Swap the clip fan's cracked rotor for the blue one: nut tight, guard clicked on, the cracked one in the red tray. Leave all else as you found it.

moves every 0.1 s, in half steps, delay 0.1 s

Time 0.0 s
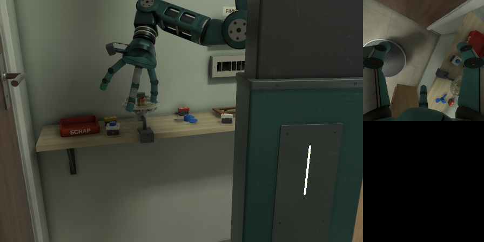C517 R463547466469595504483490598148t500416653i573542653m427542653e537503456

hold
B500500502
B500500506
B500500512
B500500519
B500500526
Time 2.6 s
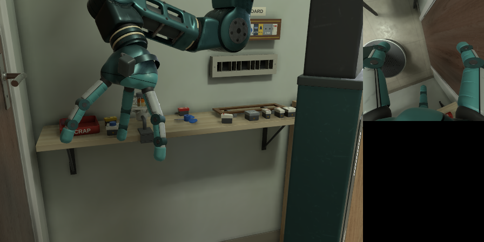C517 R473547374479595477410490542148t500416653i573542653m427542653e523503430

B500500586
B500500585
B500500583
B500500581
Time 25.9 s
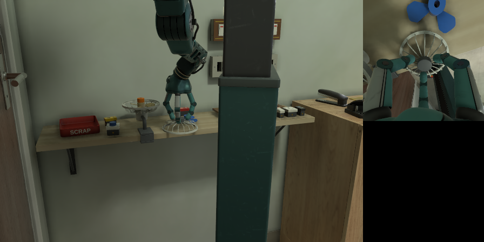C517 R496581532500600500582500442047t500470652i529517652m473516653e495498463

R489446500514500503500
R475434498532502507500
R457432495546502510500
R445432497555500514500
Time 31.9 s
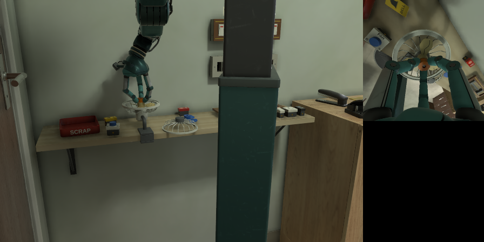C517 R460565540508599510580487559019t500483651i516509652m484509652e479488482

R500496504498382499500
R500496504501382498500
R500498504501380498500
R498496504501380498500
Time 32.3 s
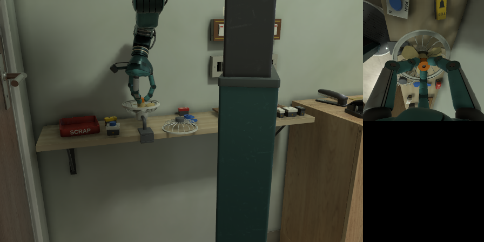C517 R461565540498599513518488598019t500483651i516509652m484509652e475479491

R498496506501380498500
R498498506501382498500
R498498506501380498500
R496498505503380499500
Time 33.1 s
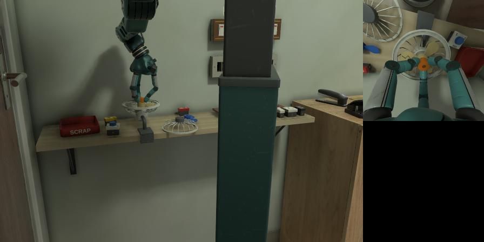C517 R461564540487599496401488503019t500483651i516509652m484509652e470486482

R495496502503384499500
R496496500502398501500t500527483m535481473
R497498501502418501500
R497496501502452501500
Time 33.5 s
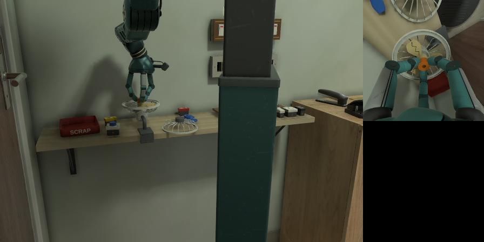C517 R461564541495599487437487423019t500483651i516509652m484509652e472493473

R498496499502482501500
hold
hold
hold
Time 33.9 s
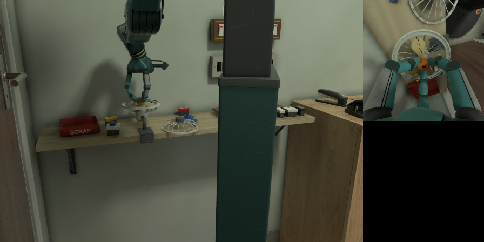C517 R460564541498599487455487411019t500483651i516509652m484509652e474494470

Rt500516492i478488487m521488488
Rt500502499i498499499m502499499
Rt500499500i501500500m499500500
Rt500499500i501500500m499501500
Rt500499499i501500499m499501499
Rt500498499i501501499m498501499
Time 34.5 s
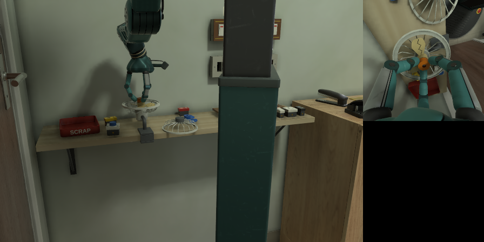C517 R460564541498599487455488411025t500480652i518511653m482510653e474494470

R500500500t500494500i505503500m495503500
Rt500493501i505503500
Rt500496501i503502500
hold
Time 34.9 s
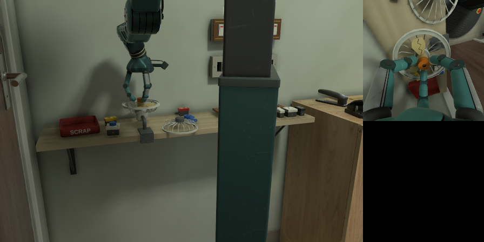C517 R460564541498599487455488411035t500474652i523513653m478513653e474494470

R500500500500512500500
R500500500500540500500
R501500498500570500500
R501500498500596500500
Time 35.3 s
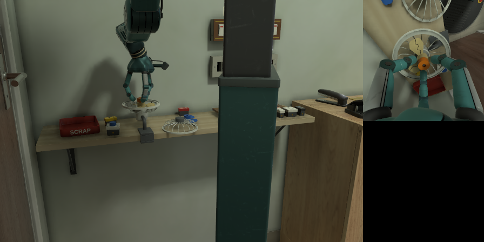C517 R460564541496599488445488418036t500474652i523513652m477513653e473493472

R503500499500612500500
R502498501500618500500
R502500501500618500500
R500500500500618500500
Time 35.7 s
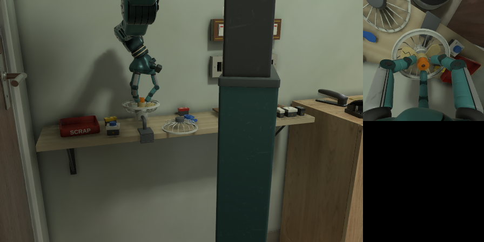C517 R460564540488599494403487479036t500474652i523513652m477513653e470488480

R501498498498618499500
R501498498498618499500
R500498500500618500500
R498500499500618500500
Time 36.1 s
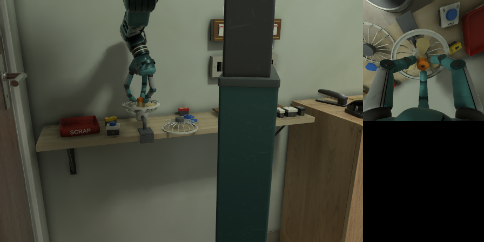C517 R460564540489599506428488568036t500474652i523513652m477513653e470479490

R501498498500618500500
R501500498500618500500
R500500500500616500500
R498500499500618500500
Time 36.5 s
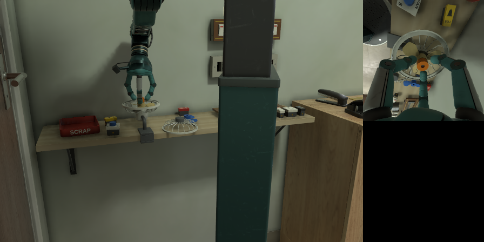C517 R460564540498599513504487599036t500474652i523513652m477513653e474478491

R498500499499618502500
R500500500499618502500
R500500500500618500500
R500500500500618500500
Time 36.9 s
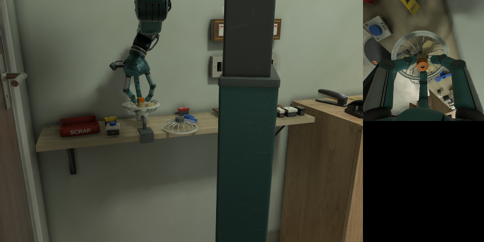C517 R460564541508599510577488562036t500474652i523513652m477513653e478486484

R500500500502618501500
R500500500502618501500
R498500499500618500500
R500500500500618500500
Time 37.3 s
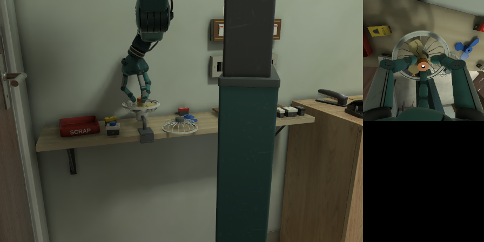C517 R460564541513599501598487482036t500474652i523513652m477513653e480493474

R500500500502608501500
R499500502502590501500
R497500501502564501500
R498500499500532500500
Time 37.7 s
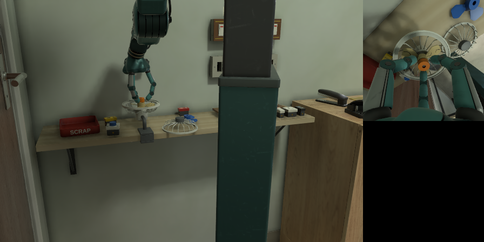C517 R460564541511599493566488426036t500474652i523513652m477513653e479496468

hold
hold
R500500500
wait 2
Rt500505500i496498500m505497500
hold
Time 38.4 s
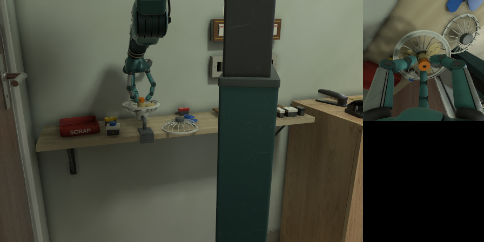C517 R460564541510599492555488417036t500474652i523513652m477513653e478496467

Rt500505500i496498500m505497500
Rt500505500i496497500m505497500
Rt500505500i496497500m505497500
Rt500505500i499500500m501500499
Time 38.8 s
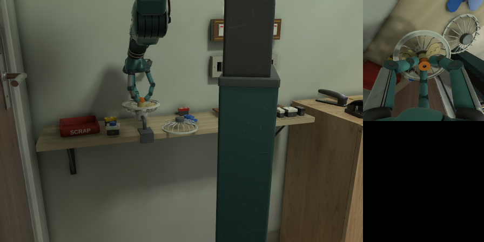C517 R460564541510599492555488417025t500480652i519511653m482510653e478496467

Rt500503498i494497497m507496496
Rt500514492i480488488m521488487
Rt500524486i468482478m533481477
Rt500527483i465480473m536479472
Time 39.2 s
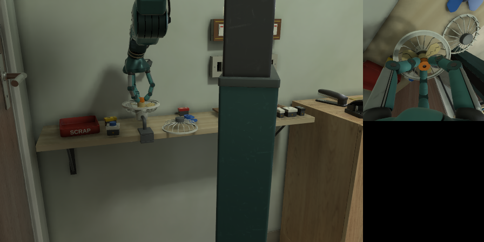C517 R460564541510599492555488417021t500483651i517510652m484509652e478496467

R500498500500488500500
R499498497500462500500i467481474
R499498497500430500500
R500498496500404500500t500525484
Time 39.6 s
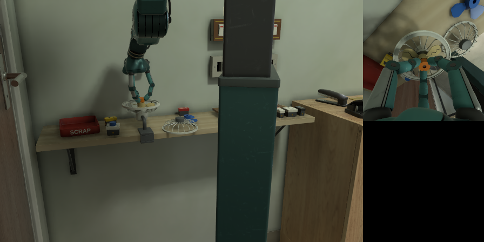C517 R460564541511599493569488429019t500484651i516509652m484509652e479496468

R502498496500388500500
R502498496500382500500
R503498497500380500500
R503498499500382500500
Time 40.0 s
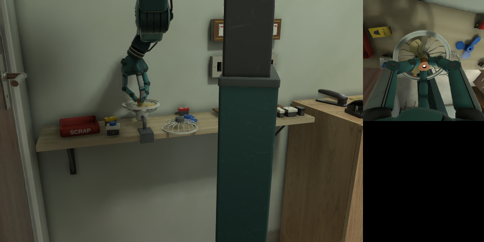C517 R460564540513599504599487500019t500484651i516509652m484509652e480494473

R504498500500382500500
R504498502500382500500
R504498502498380499500
R503498503499382497500
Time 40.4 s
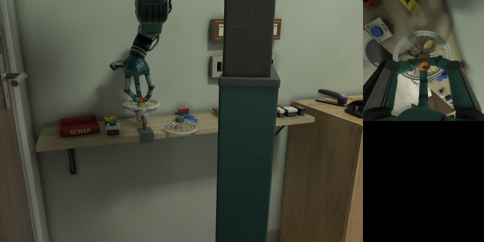C517 R460564540505599512565488575019t500484651i516509652m484509652e479487483

R505498504501382498500
R502498505500382500500
R502498505501380498500
R501498507503380499500
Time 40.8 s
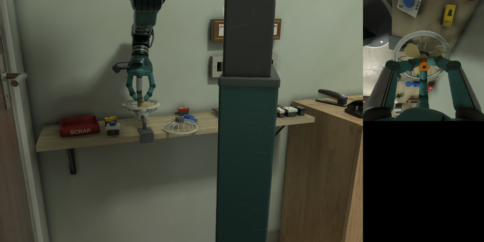C517 R461564540494599511486488598019t500484651i516509651m484509652e474479491

R500498506503380499500i467482475m536479472
R499498508503380499500i467482475
R497498507501380498500i466482475
R497498507503382499500i466482475
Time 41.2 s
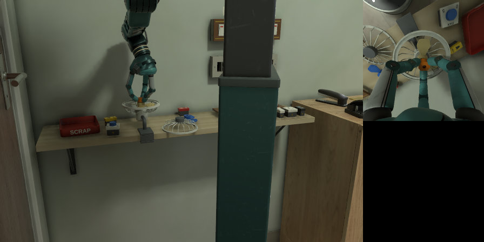C517 R461564540487599503416488554019t500484651i516509652m484509652e470479490

R495498507503380499500i466482475
R495498507503380499500i466483475
R494498504503380499500i466483474
R494498504502380501500i466483474
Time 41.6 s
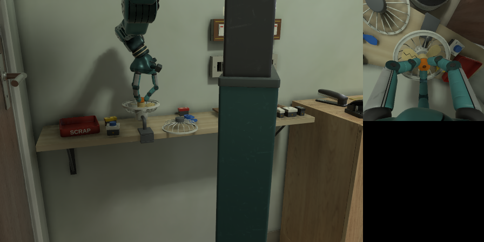C517 R461564540489599493402487482019t500484651i516509652m484509652e470487481

R495498502502388501500i466483474
R493498501504406502500i466483474
R496498500504434502500i466483474
R496498500502468501500i466483474
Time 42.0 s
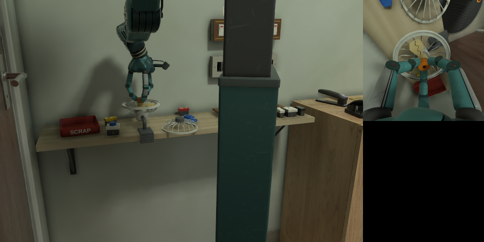C517 R461564541497599487448487415019t500484651i516509652m484509652e473493472

Ri466483474
Ri466483474
Ri466483474
Ri466483474
Ri466483474
Ri466483474
Rt499525485i466483474
Rt500515493i479490488m522487487
Rt500501499i498499499m502499499
Rt500499500i501500500m499500500
Rt500499500i501500500m499501500
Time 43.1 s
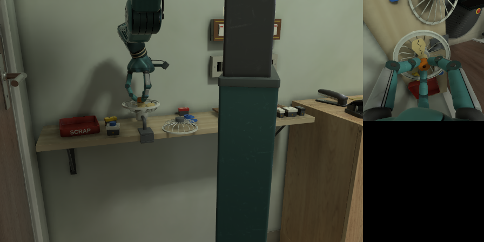C517 R461564541498599487455487412022t500483652i517510652m483510653e474494471

Rt500499499i501500499m499501499
Rt500498499i501501499m498501499
Rt500494500i504503500m495503500
Rt500493501i505503500
hold
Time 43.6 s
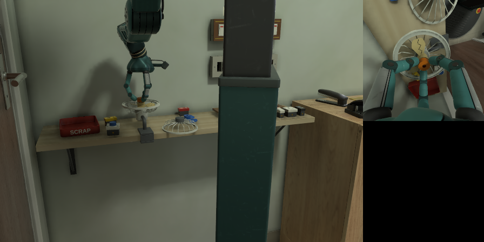C517 R460564541498599487455487412028t500479651i520511652m480511652e474494471

Rt500498501i501501500
R500500500500512500500
R501500498500540500500
R501500498500570500500
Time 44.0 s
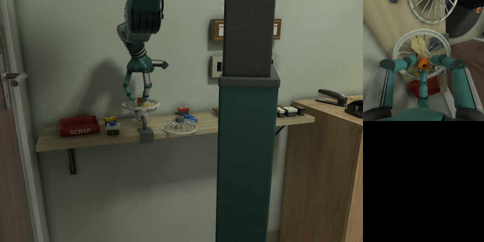C517 R460564541498599487454488412037t500474652i523513652m477513653e473494471

R501500498500596500500
R502500501501612498500
R502500501501618498500
R502498501500618500500
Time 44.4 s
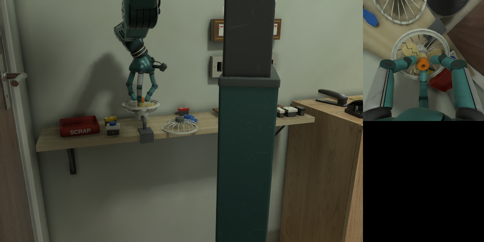C517 R460564540490599492410487459036t500474652i523513652m477513653e471490477

R501498498500618500500
R501498498500618500500
R501500498500618500500
R500500500500618500500
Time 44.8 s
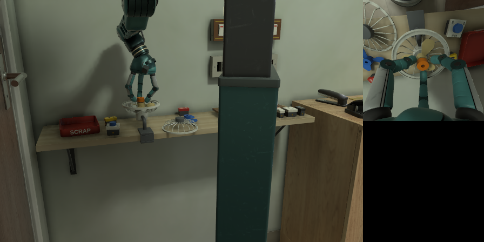C517 R460564540487599502410487541036t500474652i523513652m477513653e470482487

R500498500498618499500
R500498500500618500500
R501500498500618500500
R501500498499618502500
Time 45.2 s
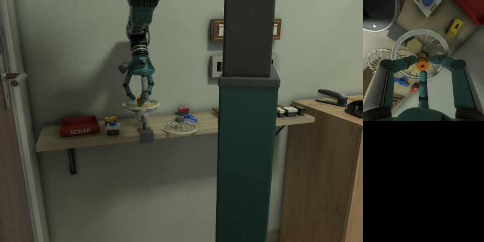C517 R460564541494599511472488595036t500474652i523513652m477513653e472477492

R498500499499618502500
R498500499500618500500
R500500500500618500500
R500500500502618501500
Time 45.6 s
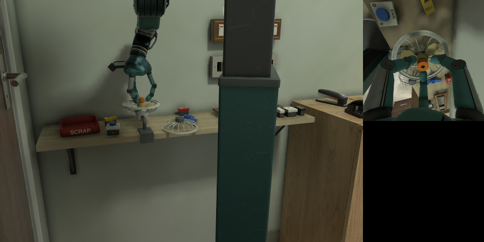C517 R460564541504599512554488583036t500474652i523513652m477513653e477484487

R498500499502618501500
R500500500500616500500
R500500500500618500500
R500500500500618500500
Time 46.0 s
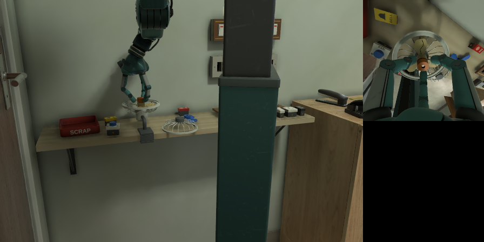C517 R460564541512599505598487514036t500474652i523513652m477513653e480492476

R500502500502618501500
R499500502502608501500
R498500499502590501500
R497500501502564501500
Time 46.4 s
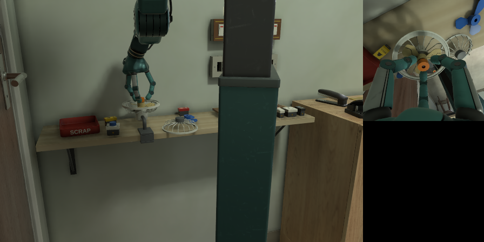C517 R460564541512599494576487436036t500474652i523513652m477513653e479496468

R500500500500532500500
hold
hold
hold
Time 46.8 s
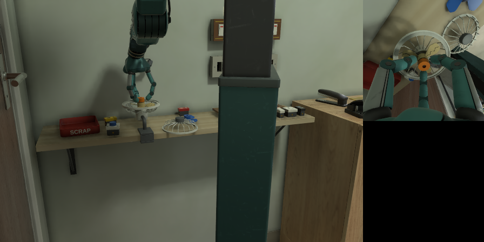C517 R460564541509599492554488417036t500474652i523513652m477513653e479496467

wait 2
Rt500502500i499499500m502499500
Rt500505500i497498500m504497500
Rt500505500
Rt500505500i497498500m505497500
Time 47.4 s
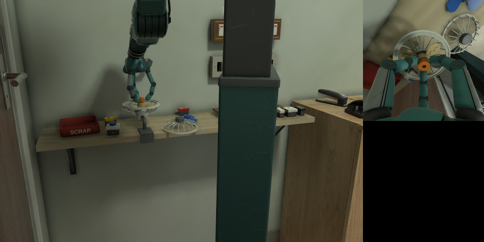C517 R460564541510599492555488417031t500477653i521512652m479512653e478496467

Rt500505500i496498500m505497500
Rt500505500m505497500
Rt500500499i496498501m500500499
Rt500499499i499499500m500500499
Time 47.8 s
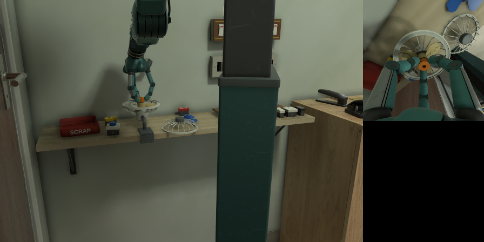C517 R460564541510599492555488417024t500481653i518510653m482510653e478496467

Rt500512495i488493494m515492493
Rt500521490i478487485m526485485
R500500500500498500500i479488486
R500500500500474500500t500521489i476486484m527485482
R501498498500446500500
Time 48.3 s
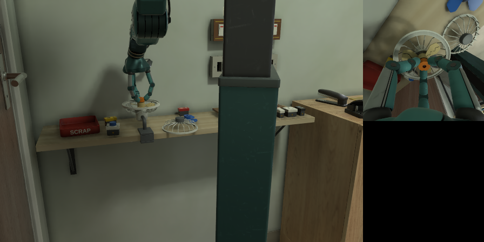C517 R460564541510599492555488417020t500483652i516509652m484509652e478496467

R501498498500416500500t500522488i474485482m528484481
R501500498500394500500t500524486i471483479m531483478
R503498499500384500500t500527484i468482476m534481474
R503498499500382500500t500528483i467481474m535480472
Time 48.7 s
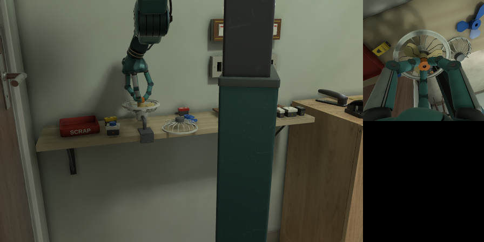C517 R460564540513599498590487459019t500483652i516509652m484509652e480495470

R502498501500380500500m535481473
R504498502500380500500m535481473
R503498503498382499500
R502498505498382499500
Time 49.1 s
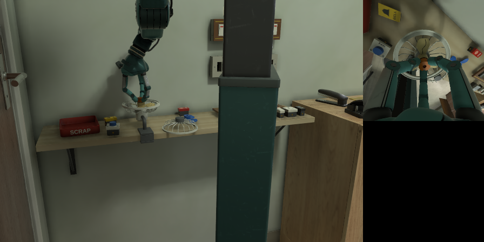C517 R460564540510599509590488541019t500484652i516509652m485509652e480490479

R502498505500380500500
R502498505500380500500
R500498506501382498500m535481472
R500498506501382498500m535481472
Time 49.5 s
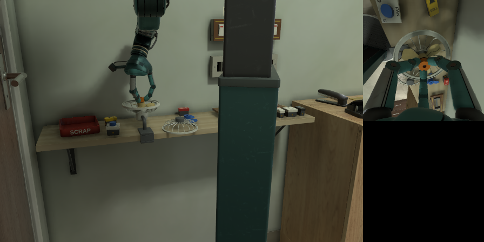C517 R461564540500599513528488595019t500484652i516509652m485509652e476482489

R498498506501380498500m535481473
R498498506500380500500m535482473
R497498507500380500500m535482472
R496498505503380499500m535482473
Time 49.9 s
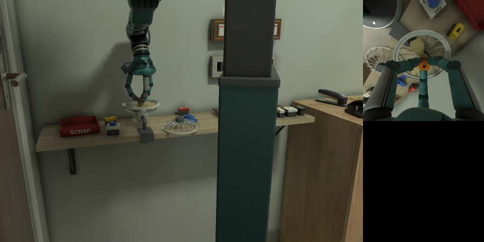C517 R461564540490599508446488584019t500484652i516509652m485509652e471478492

R494498504503380499500m535482473
R494498504502380501500m535482473
R494498504500380500500m535482473
R493498501503380499500m535482473
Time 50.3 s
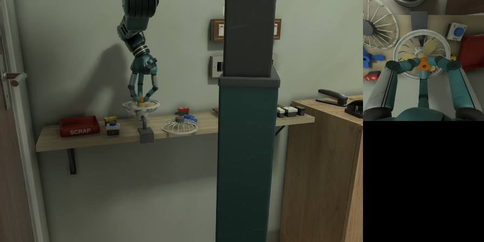C517 R461564540487599497402487514019t500484652i516509652m485509652e470484484

R493498501502380501500m535482473
R494498500502384501500m535482473
R496498498502398501500m535483473
R496498498502418501500m535483473
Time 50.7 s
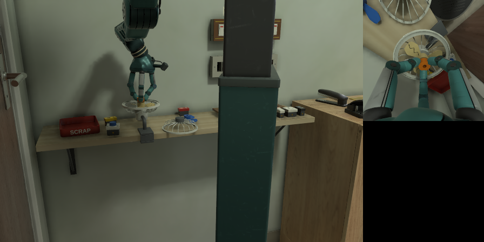C517 R461564541492599489419487443019t500484652i516509652m485509652e472491475

R496498498502452501500t501528483m536483473
Rt501528483m536483473
Rt501528483m536483473
R499498497500500500500t501528483m536483473
